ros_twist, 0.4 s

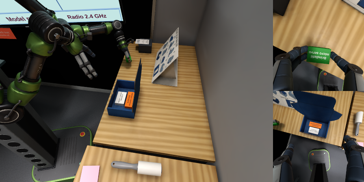R 439 -58 332, 42 0 -91, 0 -100 0, 126, tips 0 -75 146, 12 74 147, -12 74 147. L 649 346 60, 30 1 -96, 5 -100 0, 55, tips 0 37 145, 12 -34 146, -12 -35 146. Base. Camera 533 -634 750, 12 67 -73, 98 -18 0

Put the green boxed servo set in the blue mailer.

right_twist: {linear: {x: 0.000, y: -0.001, z: 0.000}, angular: {x: 0.00, y: 0.00, z: 0.00}}
right_gripper: {position: 0.126}
right_thumb: {thumb_x: 0.000, thumb_y: 0.000, thumb_z: 0.000}
right_index: {index_x: 0.000, index_y: 0.000, index_z: 0.000}
right_middle: {middle_x: 0.000, middle_y: 0.000, middle_z: 0.000}
left_twist: {linear: {x: -0.054, y: -0.224, z: 0.056}, angular: {x: -0.03, y: 0.01, z: -0.22}}
left_gripper: {position: 0.040}
left_thumb: {thumb_x: 0.000, thumb_y: 0.000, thumb_z: 0.000}
left_index: {index_x: 0.000, index_y: 0.000, index_z: 0.000}
left_middle: {middle_x: 0.000, middle_y: 0.000, middle_z: 0.000}
cmd_vel: {linear: {x: 0.000, y: 0.000}, angular: {z: 0.000}}
